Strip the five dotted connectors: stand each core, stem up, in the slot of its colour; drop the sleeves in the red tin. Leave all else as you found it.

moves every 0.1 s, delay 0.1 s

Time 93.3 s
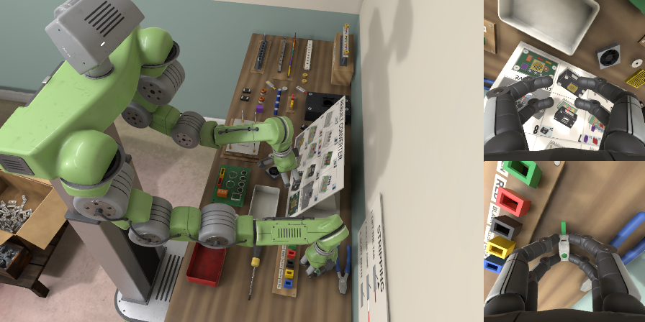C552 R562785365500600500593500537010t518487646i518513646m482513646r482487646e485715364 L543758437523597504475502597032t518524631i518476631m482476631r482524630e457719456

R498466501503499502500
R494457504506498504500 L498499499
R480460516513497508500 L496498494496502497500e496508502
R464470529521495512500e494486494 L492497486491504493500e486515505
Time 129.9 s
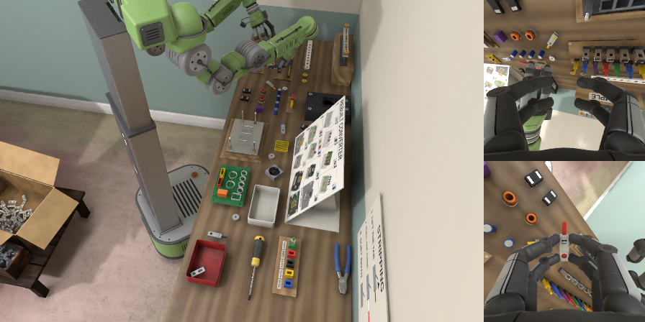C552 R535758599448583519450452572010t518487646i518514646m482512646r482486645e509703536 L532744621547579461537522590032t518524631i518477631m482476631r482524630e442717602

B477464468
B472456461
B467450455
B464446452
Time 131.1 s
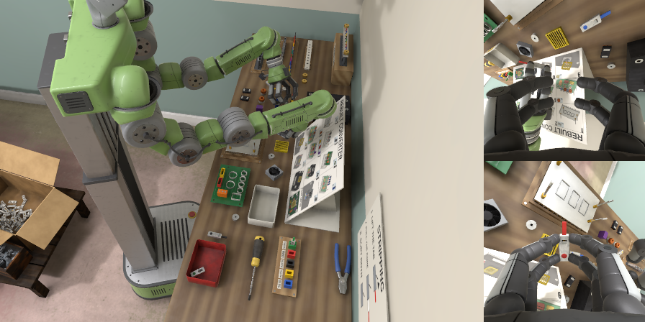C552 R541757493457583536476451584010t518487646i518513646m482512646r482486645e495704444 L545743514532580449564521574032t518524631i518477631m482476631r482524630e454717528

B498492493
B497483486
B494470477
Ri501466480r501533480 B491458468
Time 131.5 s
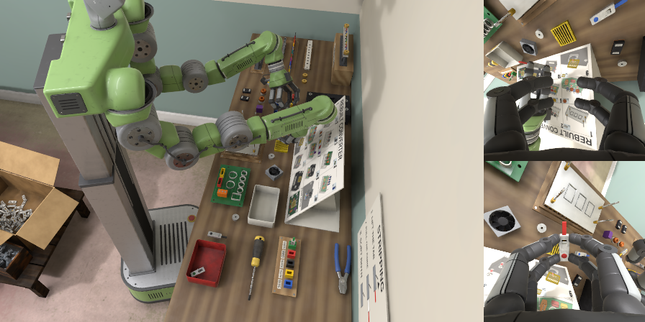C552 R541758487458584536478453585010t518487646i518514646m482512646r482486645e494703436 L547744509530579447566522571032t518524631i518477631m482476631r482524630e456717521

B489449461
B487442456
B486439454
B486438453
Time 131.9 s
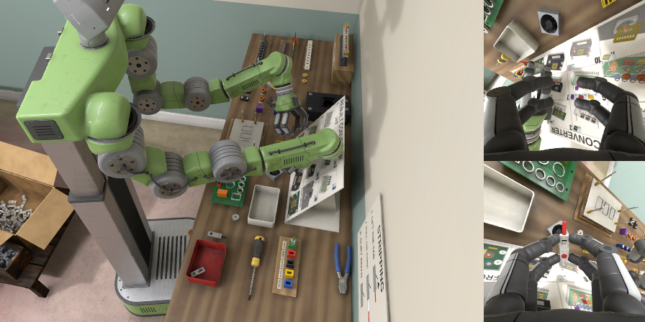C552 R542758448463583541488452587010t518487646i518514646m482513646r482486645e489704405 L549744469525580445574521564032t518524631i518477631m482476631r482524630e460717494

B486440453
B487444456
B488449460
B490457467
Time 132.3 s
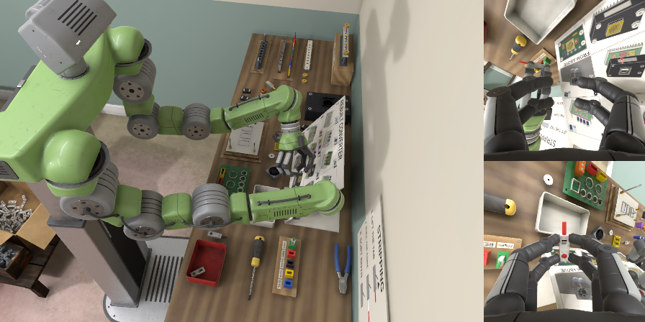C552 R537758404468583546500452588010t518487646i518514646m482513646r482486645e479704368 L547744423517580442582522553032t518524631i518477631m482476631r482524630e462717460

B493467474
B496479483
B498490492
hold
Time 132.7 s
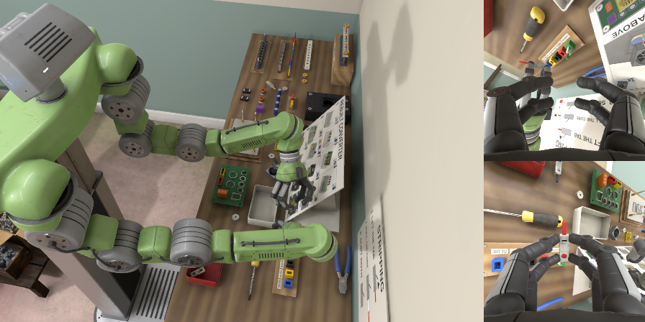C552 R531757377472583549507451587010t518487646i518514646m482513646r482486645e471704347 L542743396512580441586521547032t518524631i518477631m482476631r482524630e462717440

R500499504
hold
hold
hold
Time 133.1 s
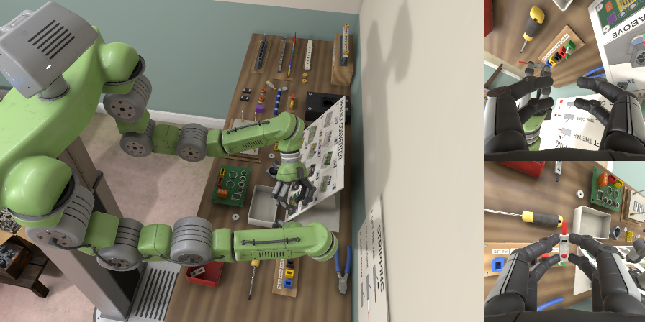C552 R531758378472583548507452588010t518487646i518514646m482513646r482486645e471703346 L543744397512579440586522546032t518524631i518477631m482476631r482524630e462717440

hold
hold
hold
hold
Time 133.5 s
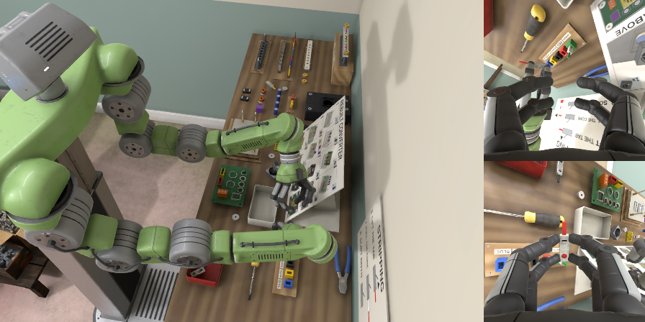C552 R531757377472583548507452587010t518487646i518514646m482513646r482486645e470704346 L543744396512580441586522546032t518524631i518477631m482476631r482524630e461717439

hold
R499499500501504501500
R500498499501510502500
R501498499503519505500
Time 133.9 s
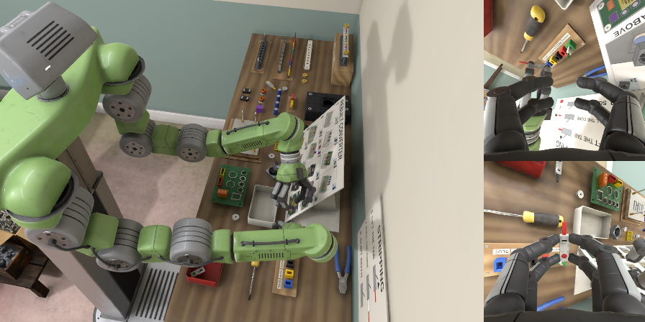C552 R531757378473583549509452587010t518487646i518514646m482513646r482486645e470704346 L543744396512579440586522546032t518524631i518477631m482476631r482524630e462717439

R503498500505526508500
R504498501507531511500e488514490
R504497501509534513500e486518490
R504498501511534516500e486515490
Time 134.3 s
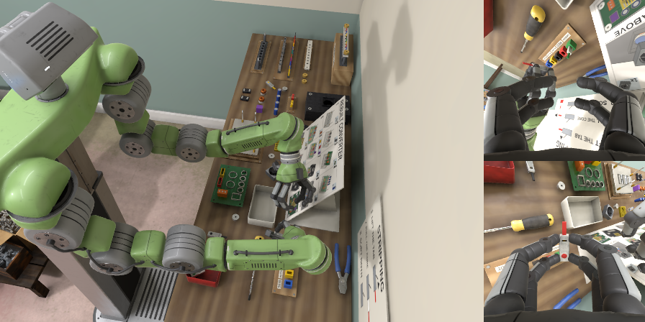C552 R533757378484577562544450575010t518487646i518514646m482513646r482486645e466707343 L543744396512579440586522546032t518524631i518477631m482476631r482524630e462717439

R505497501513532518500e487511491
R505498502515530519500
R505498502516529520500 L499499499
R505498502517527522500 L501497495502497502500
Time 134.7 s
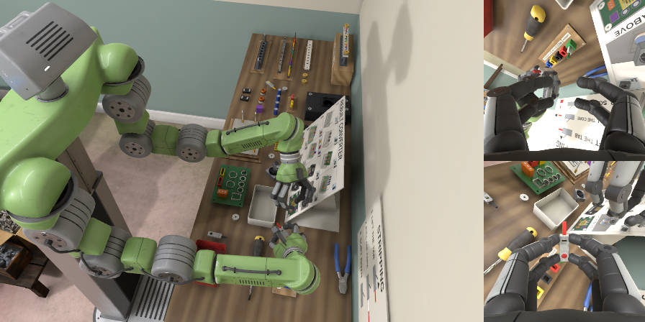C552 R536755379499562578583457535010t518487646i518514646m482513646r482486645e460713339 L543744396512579440586522546032t518524631i518477631m482476631r482524630e462717439

R505499501518525523500 L505494489504492505500
R505503501519521522500 L510490479507486509500
R504508501517517519500 L513491471509482512500
R502513501511511512500e497516498 L509507472507486509500e514485486
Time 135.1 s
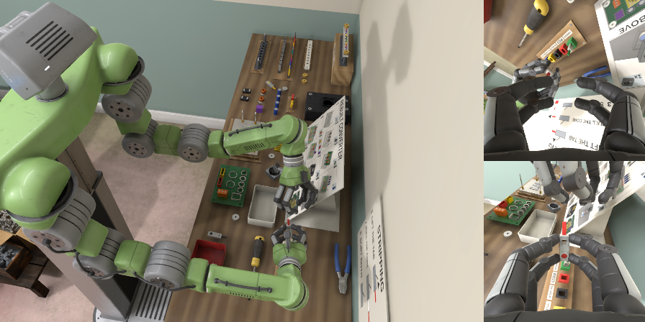C552 R539755381512543590599485494010t518487646i518514646m482513646r482486645e456716337 L545742392512584446579525557032t518524631i518477631m482476631r482524630e465713436

R500515500i501466480m501467481r501533480 L501526480503493503500
R498510501501501501500 L496529489501497500500
L496519494
Ri501466480m501467481r501533480 L498509497
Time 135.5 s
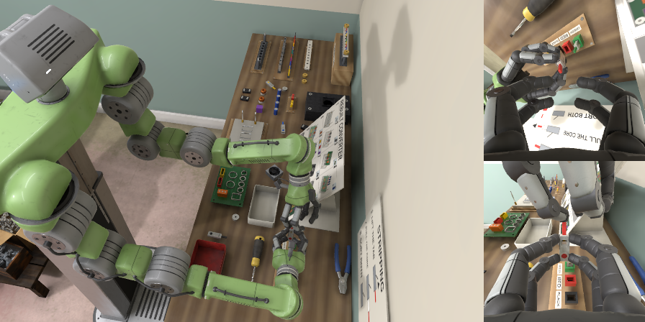C552 R540760380517535592599498483010t518487646i518514646m482513646r482486645e455720336 L548749383511588454568527568032t518524631i518477631m482476631r482524630e467712431

Ri501466480m501467481r501533480 L499503500500500500500
Rt499524488i501466480m501467481r501533480
Ri501466480m501467481r501533480 L499500500
Ri501466480m501467481r501533480
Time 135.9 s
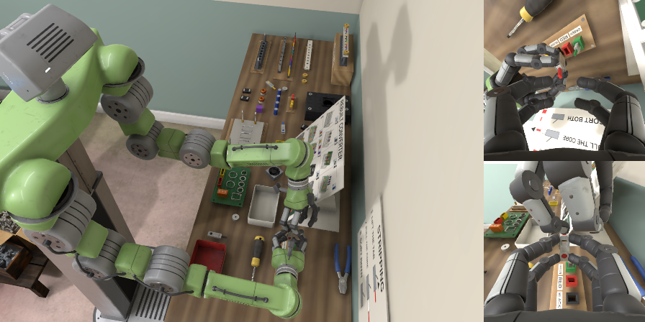C552 R540760381517535592598498483010t518487646i518514646m482513646r482486645e455720336 L547752382512588454568527568032t518524631i518477631m482476631r482524630e467713430

Ri501466480m501466480r501533480
Ri501466480m501466480r501533480
Ri501466480m501467481r501533480
R499499500i501466480m501467481r501533480
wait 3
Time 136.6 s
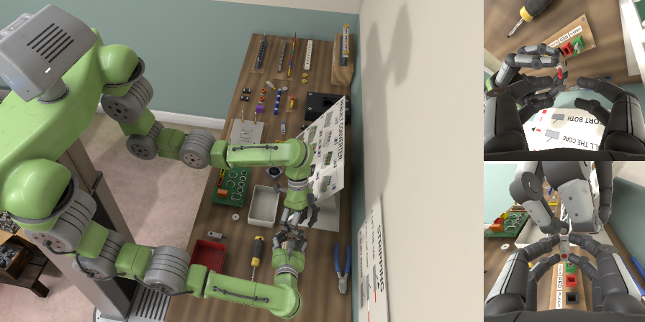C552 R540760381517535592599498483010t518487646i518513646m482513646r482486645e455720336 L547752382512588454568527568032t518524631i518477631m482476631r482524630e467714430

L498505500
L498510500
L498510502
L499506504
L500506504
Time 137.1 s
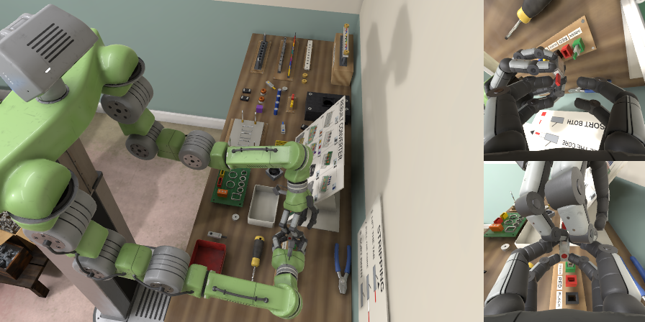C552 R540760381517535592599498483010t518487646i518513646m482513646r482486645e455720336 L547755382511588454568527568032t518524631i518477631m482476631r482524630e466715430

L500506503
L499508500
L498510498499499499500
L497509497495497495500
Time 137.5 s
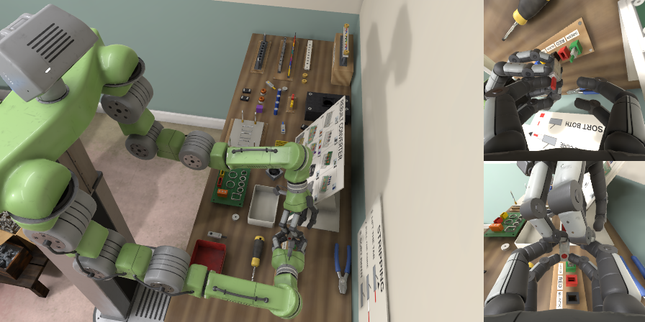C552 R540761381517536592599498483010t518487646i518514646m482513646r482486645e455720336 L547757383512588453568527568033t518524631i518475631m482476630r482524630e466716431

L497506497491496490500i500501500
L497505497489496489500
L497505496489497491500
L498506495491500494500i500498504m500499501
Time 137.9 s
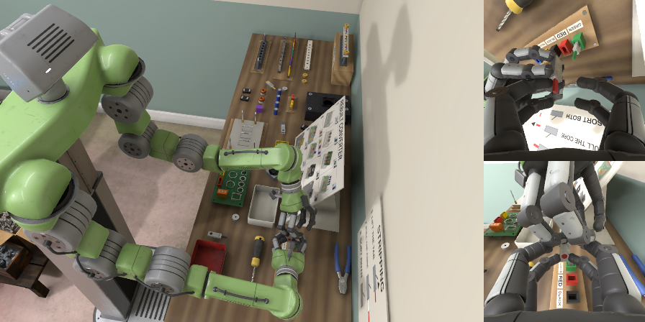C552 R540761381516536592599498483010t517487646i518514646m482513646r482486645e455720336 L547758382523580445568528568031t518524631i518478627m482477630r482524630e459723434

L499508494494503496500i500497506
L499509494496504498500i500496507
L499510495497503499500i500494508
L498509498497496498500i500493509
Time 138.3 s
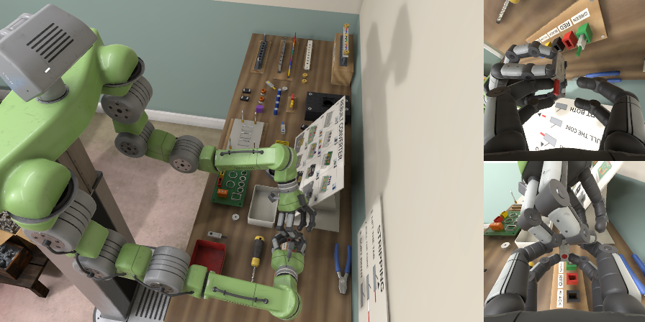C552 R540762380517536592599498483010t517488646i518514646m482513646r482486645e455721336 L547758380526573436571531563028t518524631i518480626m482476631r482524630e457726435

Rt501524487i500465479m500465479r500532481 L496508501496487495500i500492509
L495506503496482494500i500494507
L495504503497483496500m500502500
L498498501503497501500i500498501
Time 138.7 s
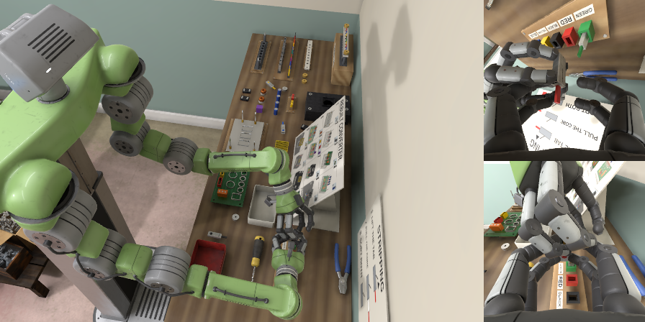C552 R540761381516535592599498483010t518487646i518514646m482513646r482486645e455720336 L548758380538568437563531571035t518524631i518474634m482474631r482524630e449730436

L501492499511515507500i500500499
L504490497517527510500i500501498m500504500
L503488497520532509500t500497500i500493498m500501500r500498500
L501488496522534507500t500492500i500500496m500498500r500495500
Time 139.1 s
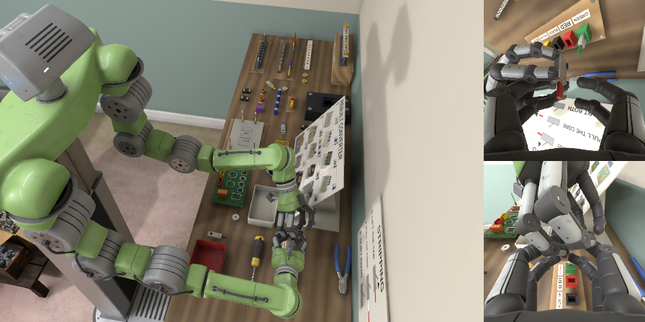C552 R540760381517535592598497483010t518487646i518514646m482513646r482486645e455720336 L547756380524577441571528565036t518524631i518472635m482476630r482524630e459723434

L497489496522534503500t500491500i500505497
L490493499517536496500t500498500i500509497r500495500
L483497503509538489500t500499500i500510499r500495500
L481500505503538487500i500511499r500495500
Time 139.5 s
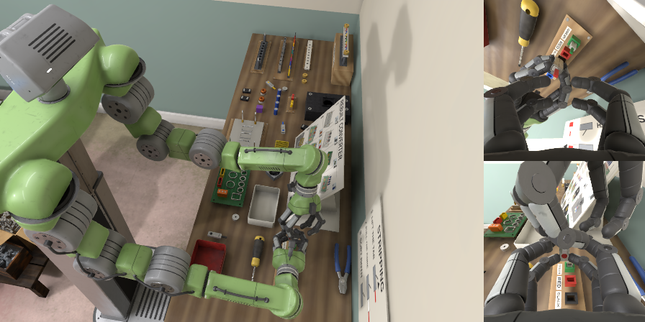C552 R540760381517535592598497483010t518487646i518514646m482513646r482486645e455720336 L546753379495592462594516528026t518516631i518475631m482475630r482519630e475708426

L483501505500534488500i500505500r500495500
L490501503499521493500t500499500i500505500r500495500
L497501501499508498500t500498500i500505500r500495500
Lt500497500r500495500
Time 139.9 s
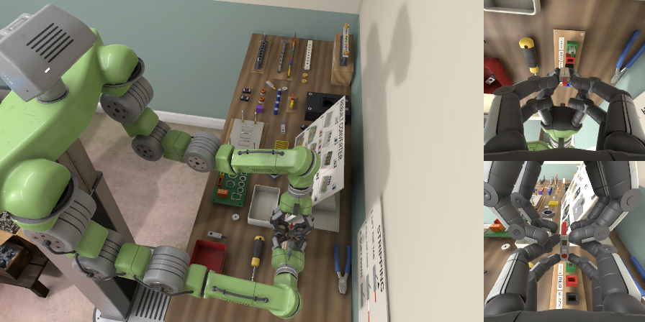C552 R540760381517535592599497483010t518487646i518514646m482513646r482486645e455720336 L540753381494594466599500483018t518517631i518483631m482474630r482514630e472712426

Lt500497500i500505500r500495500
Lt500497500i500505500r500495500
Lt500497500i500505500r500495500
Lt500497500i500505500
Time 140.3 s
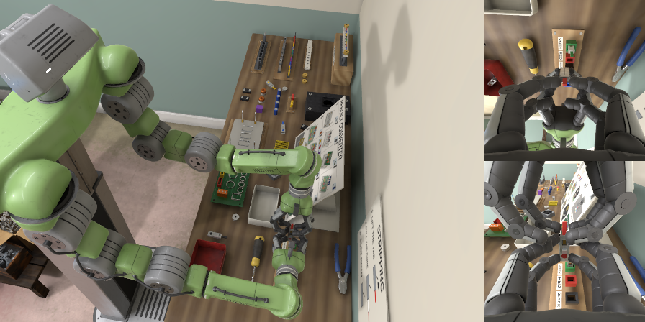C552 R540760381517535592599498483010t518487646i518514646m482513646r482486645e455720336 L540754381494594466598500482009t518513631i518489631m482474630r482508630e472712426

Lt500497500i500501500
Lt500496499i500499499
Lt500499498i500505497m500504499r500497498
Lt500494495i500514492m500513495r500489493
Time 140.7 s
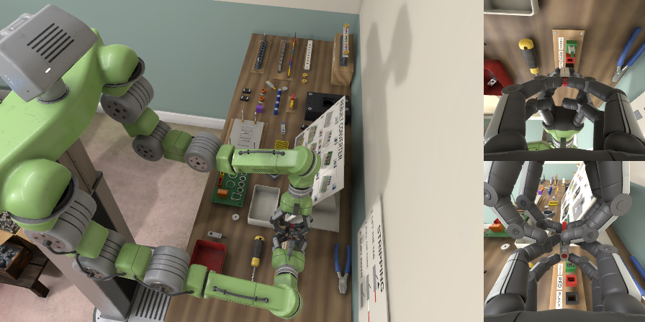C552 R540760381517535592599498483010t518487646i518514646m482513646r482486645e455720336 L540754381494594466598500482004t518510631i518490631m482474630r482504630e472712426

Ri501465480m501466480r501533482 Lt500489492i500522486m500521490r500482487
Lt500487491i500522484m500520489r500482486
Lt500486491i500523484m500515493r500486490
Ri501465479m501466480r501533481
hold
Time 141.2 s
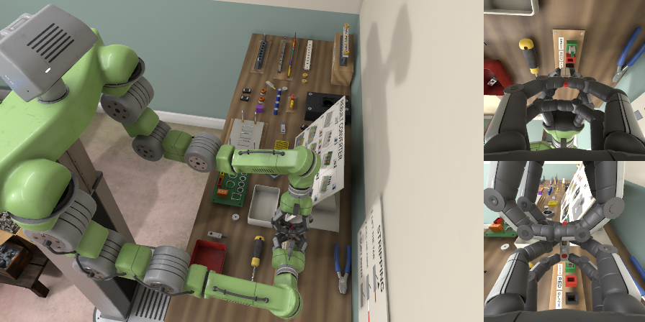C552 R540760381517535592598498483010t518488646i518514646m482513646r482486645e455720336 L540754381494594466598500482001t518509630i518493630m482485626r482496626e472712426

Lt500486490
Ri501465480m501466480r501533481
R499499501i501465480m501466480r501533481 L500499501500500499500
R503500505i501465479m501466480r501533481 L504499505
R508501509i501465479m501466480r501533481 L508500509
R510503510t499524487i501465479m501466480r501533481 L510503510
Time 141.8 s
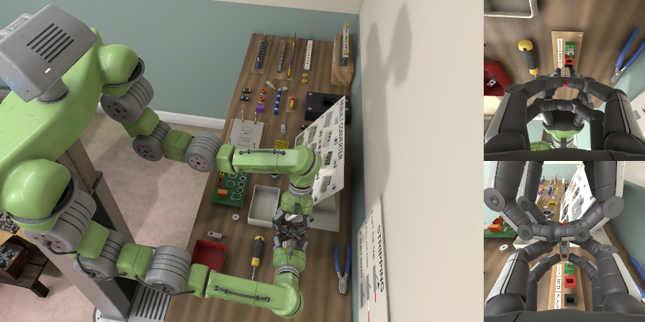C552 R541760382517535592599497483010t518488646i518514646m482513646r482486645e456720336 L541754382494594466598500482001t518509630i518493631m482485627r482496627e472712426

R508505509i501465480m501466480r501533481 L509505509
R504507505i502465480m502466480r502533481 L505507505
R500507502t500524487i502465479m502466480r502533481 L501506502
R498506500i502465480m502466480r502532481 L499506500
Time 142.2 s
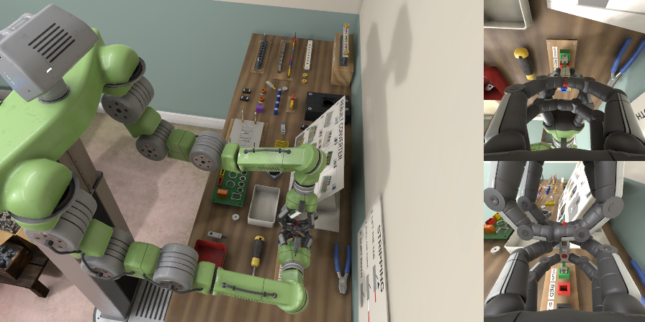C552 R545763385517535592599498483010t517487646i518514646m482513646r482487645e460719337 L545757385494594466598500482001t518509630i518493631m482485627r482496627e475712427

R497506500i502465480m502466480r502532481 L498505500
R498506499i502465479m502466480r502533481
R498506499i502465479m502466480r502533481 L499500501
R498506498i502465480m502466480r502533481 L500497501
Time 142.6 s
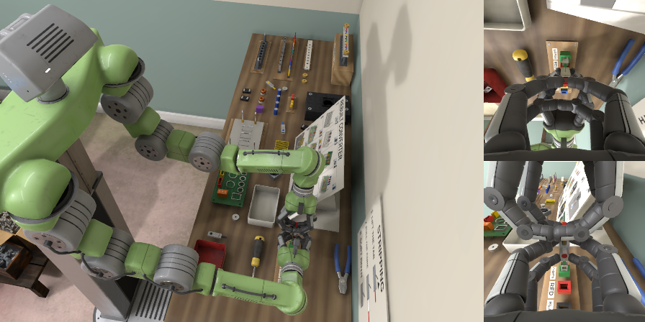C552 R545765385517535592599497483010t518487646i518514646m482513646r482486645e461720337 L544759385494594466598500482000t518510631i518493631m482485627r482496627e475713427

R498508497i502465480m502466480r502533481 L500495502
R497509497i502465480m502466480r502533481 L500494502
R497510497i502465480m502466480r502533481 L500494502
hold
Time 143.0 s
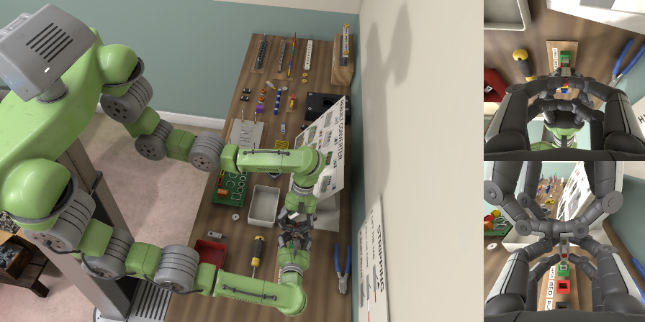C552 R545765384517534592599496483010t518487646i518514646m482513646r482486645e461720337 L544758385494594466598500482000t518510631i518494632m482485627r482496627e475713427

L500494503
R498498501500500500500 L500489504
R498494502 L500480507
R499492503e501497500 L500474509e506489502
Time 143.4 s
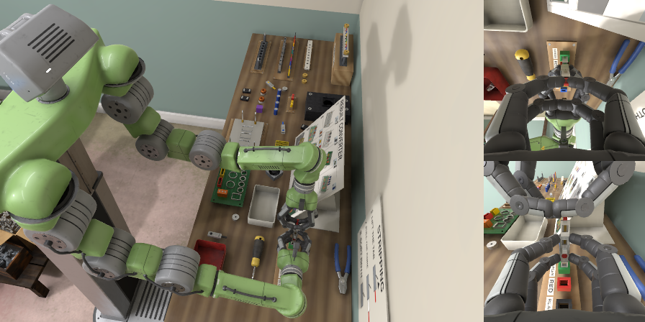C552 R545768384517535592599498483010t518488646i518514646m482513646r482486645e461721337 L545755386494594466598500482000t518510631i518494631m482485627r482496627e475712427

R499491503 L500472510
R498491503 L501475509
R499490502 L500480507
R498490496499500500500 L499488504
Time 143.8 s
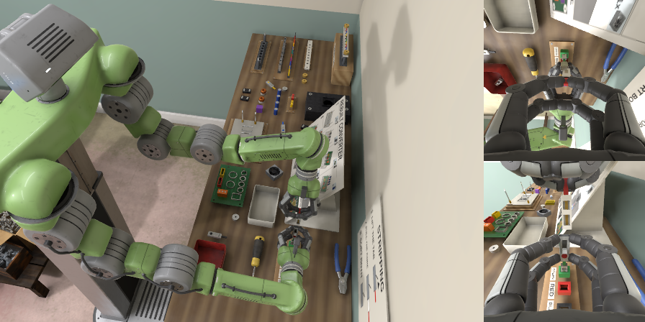C552 R545764385517535592599498483010t518487646i518514646m482513646r482486645e460720337 L545744390495594466598499482000t518510631i518494631m482485627r482496627e476707429

R494488487497500500500 L499497501501500500500
R481486477493500502500 L498501496503500500500
R468483472489500503500 L496505491505500499500
R451488479486500503500 L494509483509500498500
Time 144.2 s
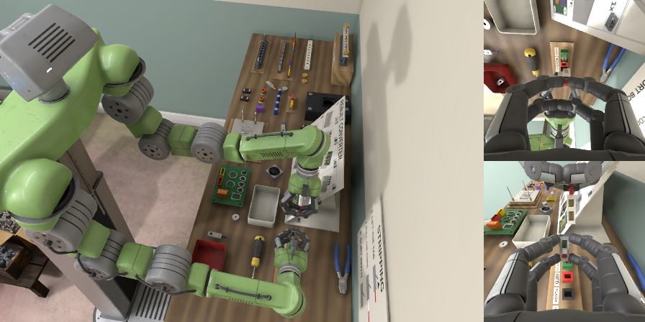C552 R540759378517542589598498483010t518487646i518514646m482513646r482486645e456719336 L546743390494595469598500482000t518510631i518494631m482485627r482496627e477705428

R439494491484499503500 L493514475512500498500
R433499498482499504500 L492519469515500497500
R432500500480499505500 L492524467517500496500
R432501501479499506500 L494527472515500496500
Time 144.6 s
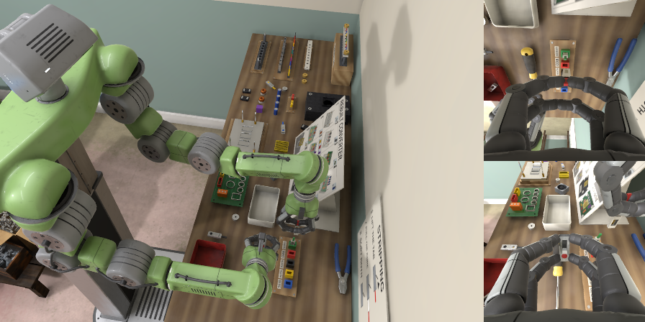C552 R515758373516564576598497482010t518487646i518514646m482513646r482486645e432719340 L543750379497599487598501482000t518510631i518494631m482485627r482496627e476706420

R432501501478499506500 L496529481510500497500
R436502501479499506500 L498529491505500498500
R442501502481499506500 L499526498
R456501502485499505500 L499521501
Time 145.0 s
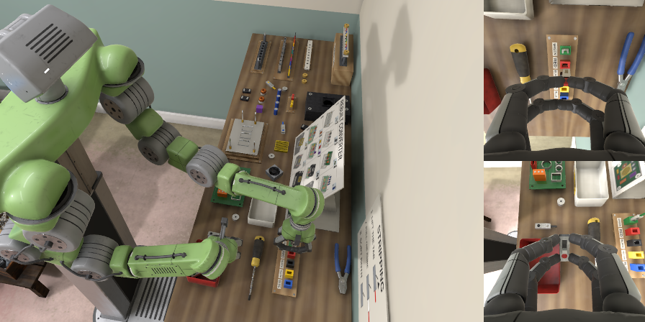C552 R488758372511584552598498481010t518487646i518514646m482513646r482486645e408723345 L542762372499600500598501482000t518510631i518494631m482485627r482496627e476709410

R471501502490499503500 L499516501
R485501501 L499509501t500485489i500523482
Rt501524487i500464478m500465479r500532481
hold
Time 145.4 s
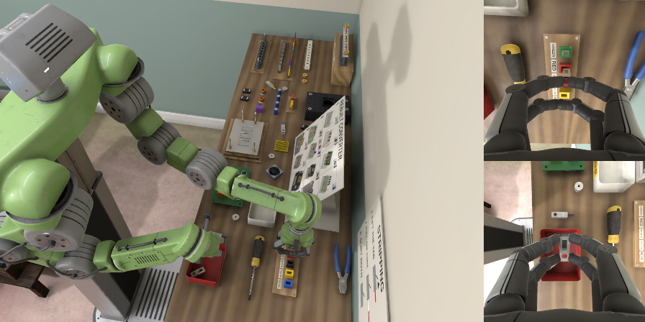C552 R477759372509590542598499482010t518487646i518514646m482513646r482486645e397722345 L542768372500600500598500482000t518510631i518494631m482485627r482496627e475713411

R499500501500500501500
hold
hold
hold
hold
